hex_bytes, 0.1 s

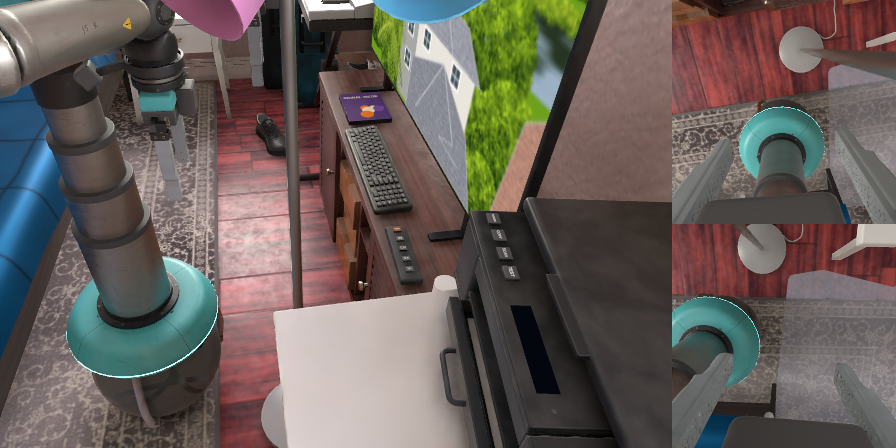R -213 430 593, 0 100 0, 11 0 -99, 80. L -122 372 820, 0 100 0, 10 0 -99, 80. Camera 625, 2 66 75, 100 -3 0

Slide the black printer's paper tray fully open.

8018017FF7FF8018010008007FF8008018007FF000
